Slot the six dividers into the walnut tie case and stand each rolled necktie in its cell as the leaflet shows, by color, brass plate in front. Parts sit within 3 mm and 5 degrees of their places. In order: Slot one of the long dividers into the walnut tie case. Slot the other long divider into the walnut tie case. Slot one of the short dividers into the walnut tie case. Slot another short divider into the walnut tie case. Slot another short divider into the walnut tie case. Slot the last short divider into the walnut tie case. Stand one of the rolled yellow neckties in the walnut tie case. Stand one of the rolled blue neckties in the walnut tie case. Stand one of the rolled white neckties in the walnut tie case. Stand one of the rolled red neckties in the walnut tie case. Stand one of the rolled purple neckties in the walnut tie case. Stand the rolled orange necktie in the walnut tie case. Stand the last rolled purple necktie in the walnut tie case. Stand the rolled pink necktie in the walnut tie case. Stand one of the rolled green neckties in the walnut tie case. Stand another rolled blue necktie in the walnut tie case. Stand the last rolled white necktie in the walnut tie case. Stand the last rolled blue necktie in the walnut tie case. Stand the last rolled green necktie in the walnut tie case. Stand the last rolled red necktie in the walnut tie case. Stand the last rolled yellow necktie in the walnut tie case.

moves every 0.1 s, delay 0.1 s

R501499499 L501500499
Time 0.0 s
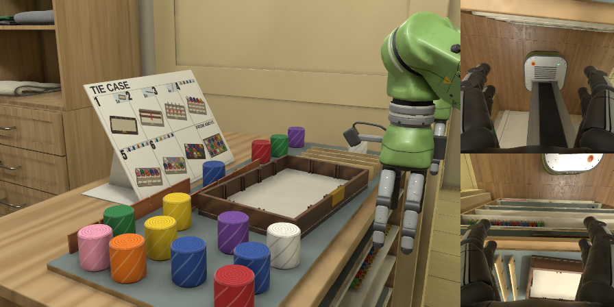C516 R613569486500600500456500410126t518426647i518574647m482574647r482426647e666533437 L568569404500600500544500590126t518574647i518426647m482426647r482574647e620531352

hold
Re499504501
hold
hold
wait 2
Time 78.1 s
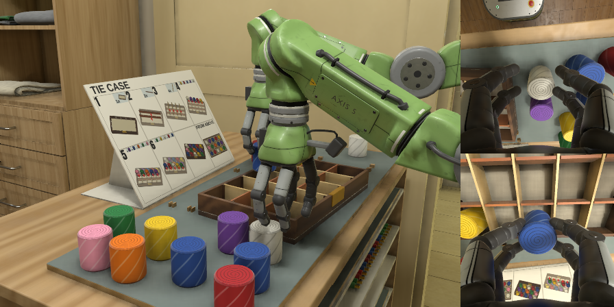C516 R524565494500600500441500419031t519477645i518524646m482527646r482475646e596520469 L527571416500600500441500419049t518532646i518467646m482467646r482532646e585535371

R500507500e500501501 L498495501500496500500
R500516500e501504500 L493495503500492500500
R500522500 L489497504500488500500e490495507
R501523500 L487499505500486500500e489495507
R501518500 L487500505500486500500e489496507
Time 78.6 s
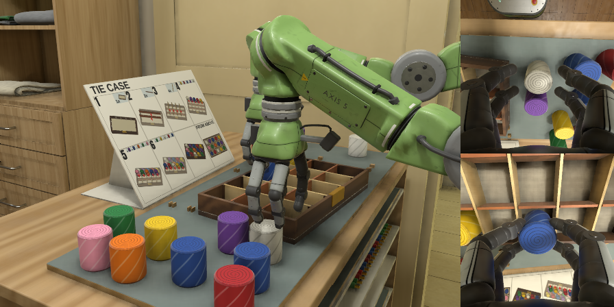C516 R524572494500600500441500419031t519477645i518524646m482527646r482475646e596522469 L524570417501600500452500412056t518536646i518464646m482464646r482536646e582534373

R502513499 L492503503500490501500e493498505
R501506499 L496503502500494501500
hold
hold
hold
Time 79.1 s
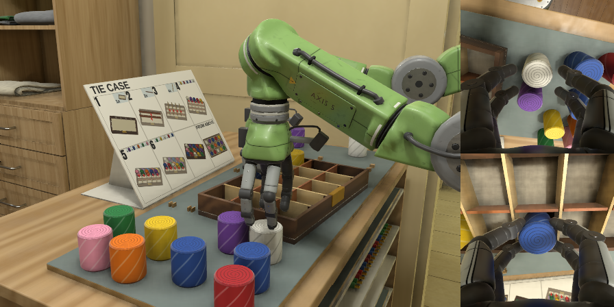C516 R524577494500600500441500419031t519477645i518524646m482527646r482475646e596525468 L520571418500600500464500407056t518536646i518464646m482464646r482536646e579533375

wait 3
R501499500
hold
hold
R500500500t499515495i501477492m501477492r501522492
Rt500501500i500499500m500499500r500501500
Rt500499500i500501500m500501500r500499500
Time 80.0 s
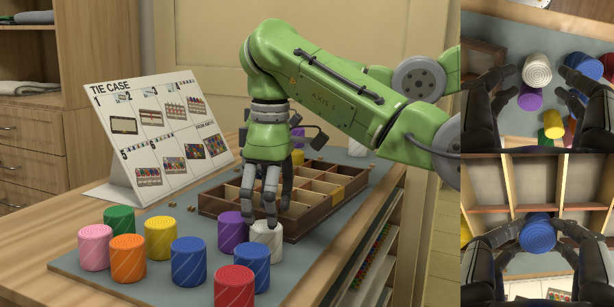C516 R524577494500600500441500419032t519477646i518525646m482527646r482474646e596525468 L520571418500600500464500407056t518536646i518464646m482464646r482536646e579533375

Rt500499500i500501500m500501500r500499500
Rt500499500i500501500m500501500r500499500 L500500500
Rt500498500i500502500m500502500r500499500
Rt499494500i500506500m500505500r500495500
Rt499492500i500507500m500505500r500494500
Rt499494500i500504500m500503500r500496500
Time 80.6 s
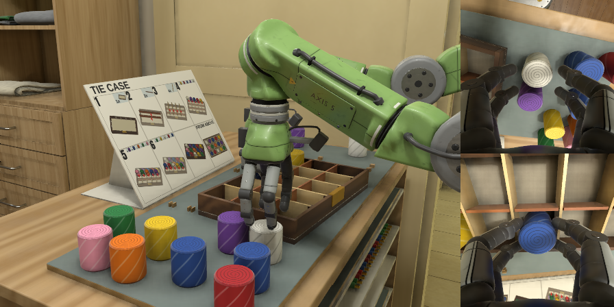C516 R524577494500600500441500419041t519472646i518529646m482531646r482470646e596525469 L520571418500600500464500407056t518536646i518464646m482464646r482536646e579533375

R502499499t500498500m500499500r500499500
R502496499m500499500
R501491499
R501483501
R501475503
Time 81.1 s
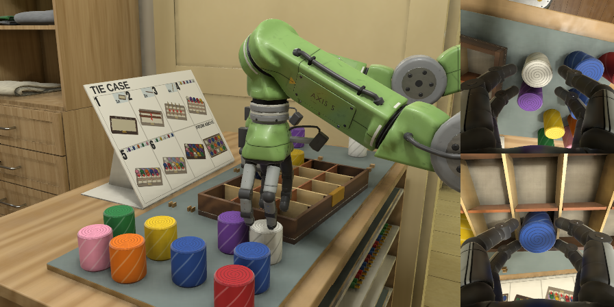C516 R524576494500600500441500419050t519467646i518533646m482533646r482467646e596524468 L520571418500600500464500407056t518536646i518464646m482464646r482536646e579533375

R502475511
R502484524
R503492538
R504497549
R504499555
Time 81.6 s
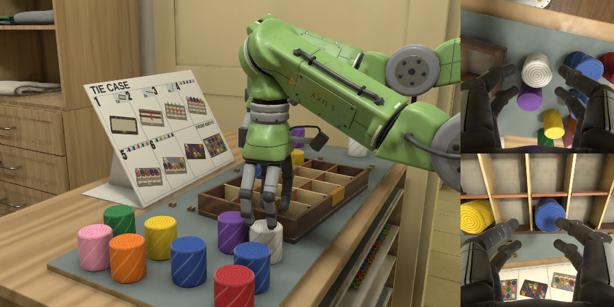C516 R524567503500600500441500419050t519467646i518533646m482533646r482467646e594519473 L520571418500600500464500407056t518536646i518464646m482464646r482536646e579533375

R504499557501500501500
R505499557
R505499556
R505499556
R504498556
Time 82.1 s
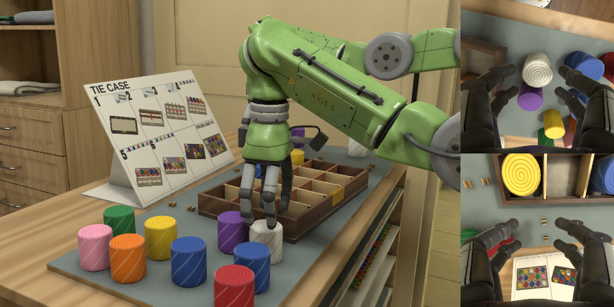C516 R526567533500600500441500419050t519467646i518533646m482533646r482467646e589513488 L520571419500600500464500407056t518536646i518464646m482464646r482536646e579533375

R504501551501500502500
R503505542502500502500
R502509528
R501509514
R501506504
